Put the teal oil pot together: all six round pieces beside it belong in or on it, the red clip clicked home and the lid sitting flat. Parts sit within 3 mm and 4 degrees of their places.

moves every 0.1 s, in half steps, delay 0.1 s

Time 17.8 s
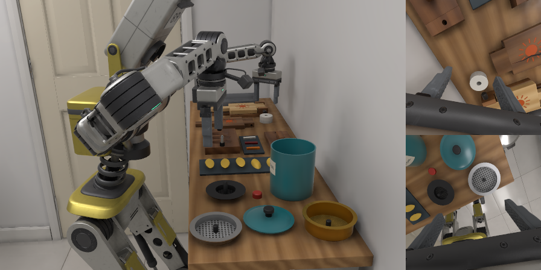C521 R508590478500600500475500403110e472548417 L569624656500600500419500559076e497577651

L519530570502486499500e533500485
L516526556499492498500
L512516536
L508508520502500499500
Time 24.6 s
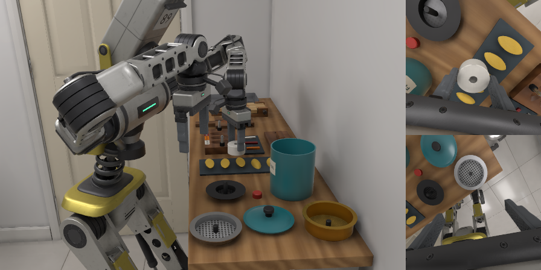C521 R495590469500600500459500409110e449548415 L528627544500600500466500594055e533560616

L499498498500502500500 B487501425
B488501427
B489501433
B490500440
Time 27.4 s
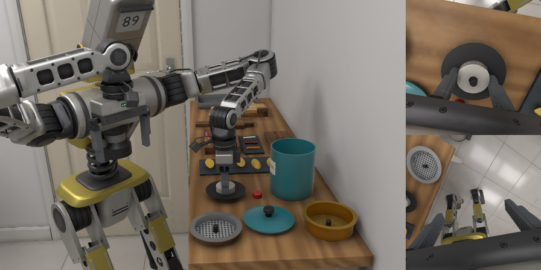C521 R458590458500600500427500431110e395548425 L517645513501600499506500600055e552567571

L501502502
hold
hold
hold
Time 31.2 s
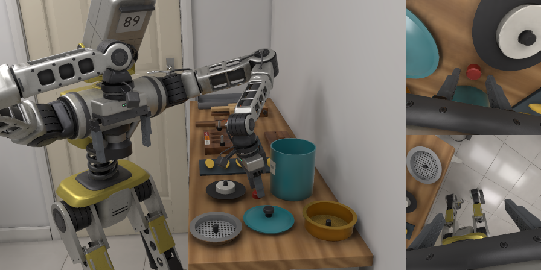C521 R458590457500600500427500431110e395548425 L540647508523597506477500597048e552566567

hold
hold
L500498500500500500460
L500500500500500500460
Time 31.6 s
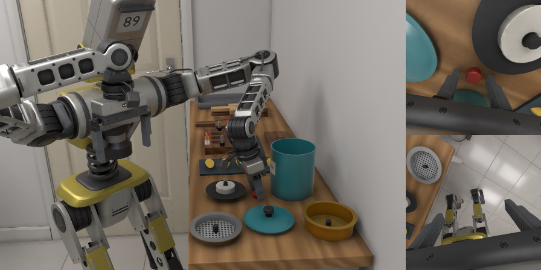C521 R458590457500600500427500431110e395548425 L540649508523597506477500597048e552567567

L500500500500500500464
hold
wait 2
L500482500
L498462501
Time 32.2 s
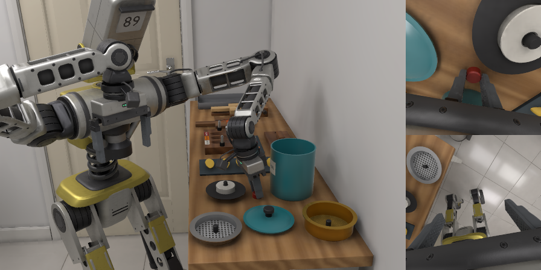C521 R458590457500600500427500431110e395548425 L540648508523597506477500597027e552567567

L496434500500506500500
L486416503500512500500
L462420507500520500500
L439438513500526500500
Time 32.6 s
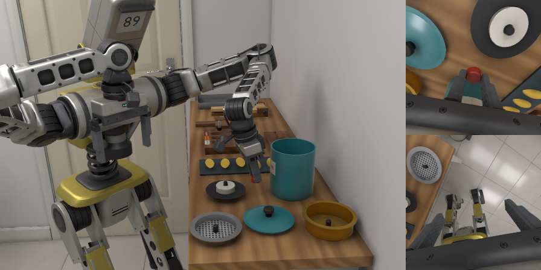C521 R458590457500600500427500431110e395548425 L538633509523597504483500599028e551562571

L425466517502526499500e491472495
L422488516500524500500e491474482
L434502513501520502500
L451508511501514502500
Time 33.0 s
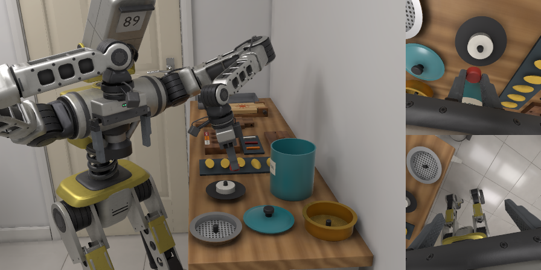C521 R458590457500600500427500431110e395548425 L522627512524597499502500600027e549556571

L472514507
L490516502500502500500
hold
L500504500
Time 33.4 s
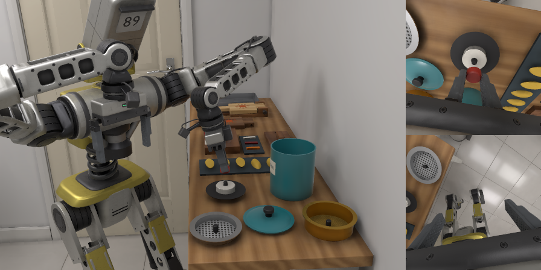C521 R458590457500600500427500431110e395548425 L517630513524597499507500600027e549555567

hold
hold
L502514499
L501528497
L499532498
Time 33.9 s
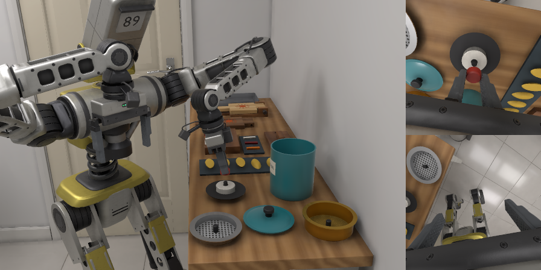C521 R458590457500600500427500431110e395548425 L517632513524597499507500600027e549556566

L500530500
L500528500
L500526500
L500526500
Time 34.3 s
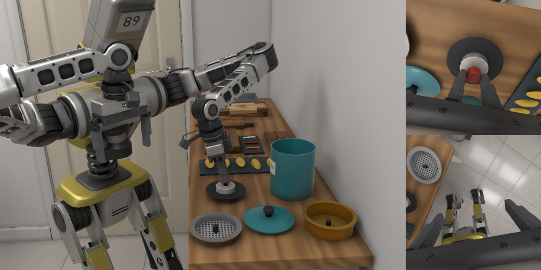C521 R458590457500600500427500431110e395548425 L517638513524597498507500600027e550560564

L500524500
L500526500e503510490
L500530500e503510490
L500530500e505512496
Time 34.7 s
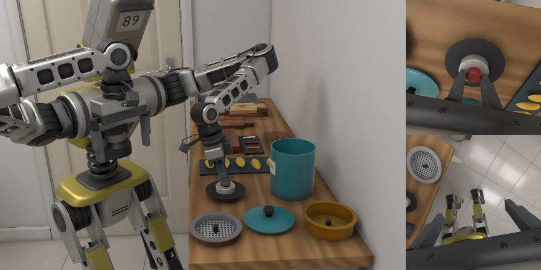C521 R458590458500600500427500431110e395548425 L517640513525597498506500600027e551561562

L500524500e504512499
L500510500e501504504
L500494500
L500476500
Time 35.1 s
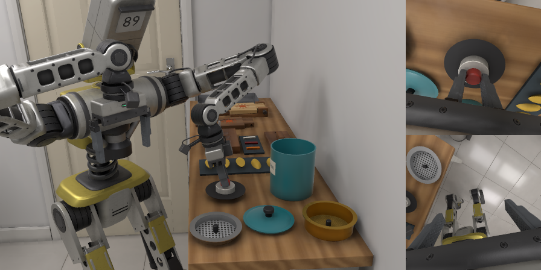C521 R458590457500600500427500431110e395548425 L517641513525597498506500600027e550561562

L500460500
L500464500
L500476500
L500488500
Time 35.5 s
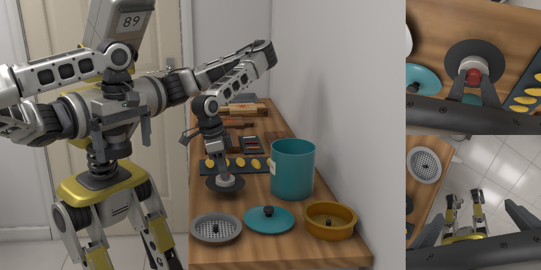C521 R458590457500600500427500431110e395548425 L517635513524597498507500600027e550558565

hold
hold
hold
L500482500
L500460500500502500500
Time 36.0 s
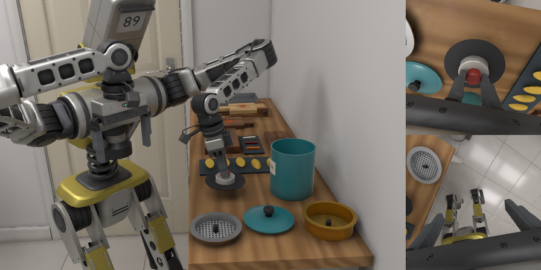C521 R458590457500600500427500431110e395548425 L517633513524597499507500600027e549557565

L500430500500508500500
L501408497500514500500e482462537
L501396497500520500500e481462538
L506396498500524500500e482472537
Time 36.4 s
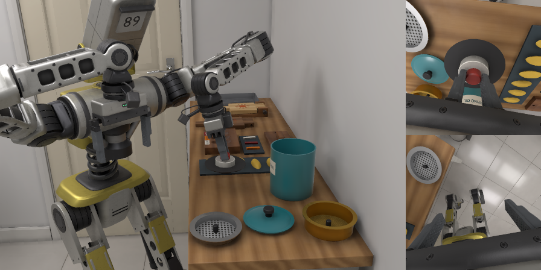C521 R458590457500600500427500431110e395548425 L518617513524597496514500599027e547552571

L524404495500526500500e489486537
L546416492501528497500e494500535
L573444488501528497500e502518533
L593470485499526498500e507530529
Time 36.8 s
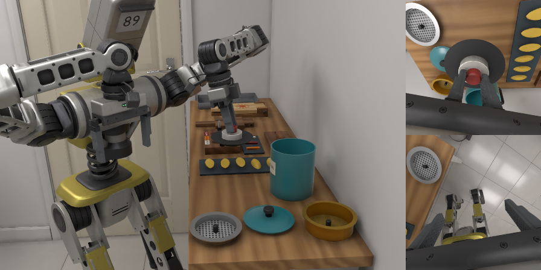C521 R458590457500600500427500431110e395548425 L524597511523597492534500594027e545549579

L603490483499526498500e510532524
L603496483499528498500e508528516
L597500483499526498500
L590502484499522498500
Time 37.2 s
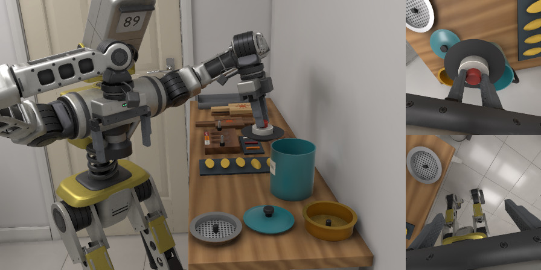C521 R458590457500600500427500431110e395548425 L546595508521597487551501586027e546555585

L570514487499514498500
L548524492499508498500
L526524496
L509518496
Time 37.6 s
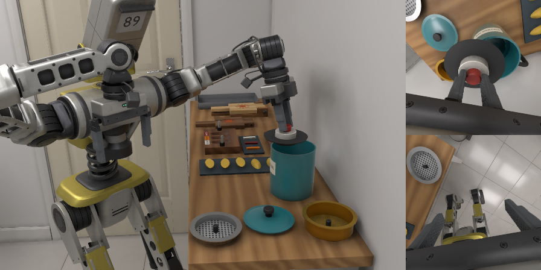C521 R458590457500600500427500431110e395548425 L559598506520597485559500581027e548559585

hold
L498504501
hold
L500500500
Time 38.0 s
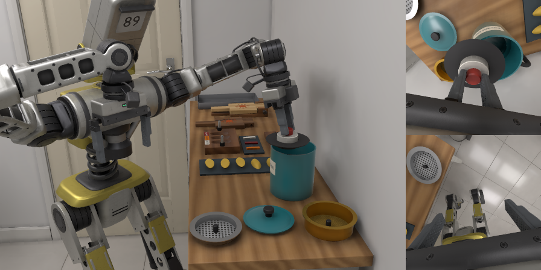C521 R458590457500600500427500431110e395548425 L560600506520597485559500580027e548560585

hold
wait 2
L506500510
L515502522
L524506534502500499500
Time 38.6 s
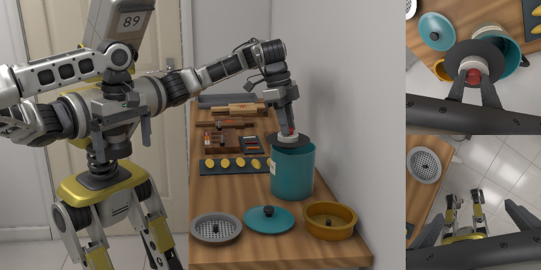C521 R458590457500600500427500431110e395548425 L561600507520597485559500580027e548561586

L526508539
L521516532
L515522522
L508524510
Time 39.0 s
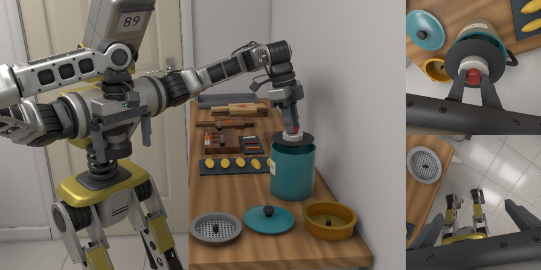C521 R458590457500600500427500431110e395548425 L566603514520597485559500580027e547564592

L501524502
L498526501
L500528500e498502507
L500534500
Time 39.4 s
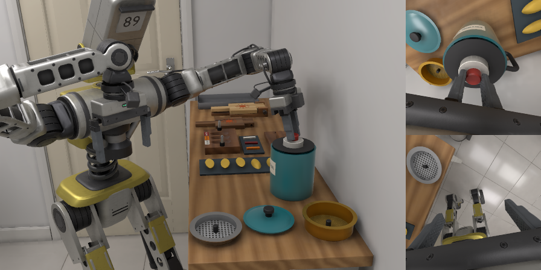C521 R458590457500600500427500431110e395548425 L566609515521597486559499580027e547567593

L500542500499500498500
L500550500
L500552500
L500550500
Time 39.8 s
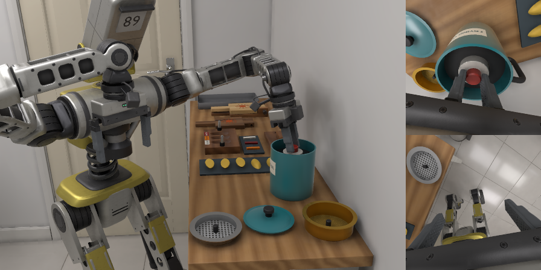C521 R458590457500600500427500431110e395548425 L566618515521597485559499580027e548569594

L500546500
L500534500
L500520500500500500515
L498508501
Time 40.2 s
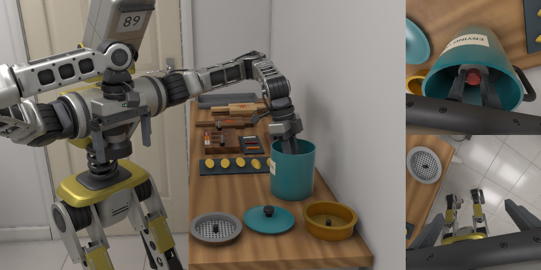C521 R458590457500600500427500431110e395548425 L566627515521597485559499580027e548572595

hold
L500500500
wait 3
L500480500
L500454500500500500492
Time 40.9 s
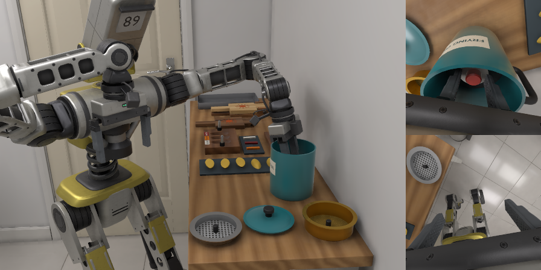C521 R458590457500600500427500431110e395548425 L566627515521597485559499581042e548572595

L500424496
L504406488501500502500e499462481
L511414461504500505500
L518438432506498510500
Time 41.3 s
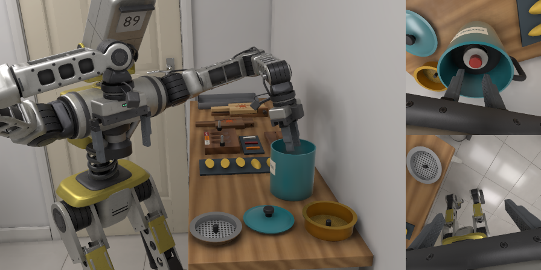C521 R458590457500600500427500431110e395548425 L567613514521597485559499581034e548568593

L525476411509498512500
L528506401509498512500
L529522398509498512500
L529526398507496512500
